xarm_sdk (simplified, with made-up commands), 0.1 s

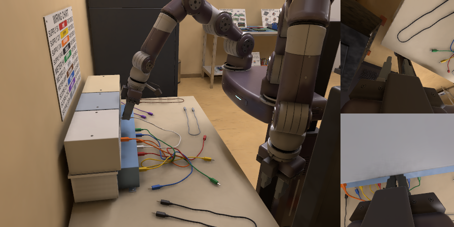R 558 -33 955, 33 0 -95, 0 -100 0, 11. L 199 445 957, -10 -18 -98, 41 -90 12, 32. Base. Camera 551 933 1415, -15 -89 -43, -99 16 1
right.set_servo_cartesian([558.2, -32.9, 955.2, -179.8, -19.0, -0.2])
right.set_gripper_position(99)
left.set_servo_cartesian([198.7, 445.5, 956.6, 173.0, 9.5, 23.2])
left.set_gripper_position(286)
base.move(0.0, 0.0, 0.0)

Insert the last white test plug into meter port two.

right.set_servo_cartesian([570.1, -33.4, 955.0, -179.7, -19.7, -0.3])
right.set_gripper_position(0)
left.set_servo_cartesian([199.1, 445.4, 956.5, 173.0, 9.5, 23.2])
base.move(0.1, 0.0, 0.0)
